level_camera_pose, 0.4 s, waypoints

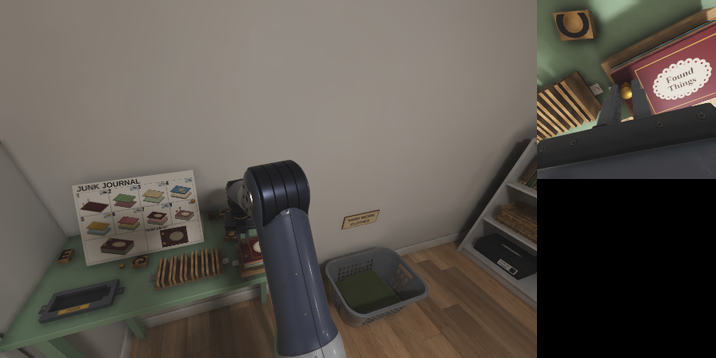R -94 611 556, 0 100 0, 99 0 13, 16. Base. Camera 696, 0 53 85, 100 0 0
R477653389500600500599500513016 B500500500

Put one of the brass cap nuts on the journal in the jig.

R477655389500600500599500512000
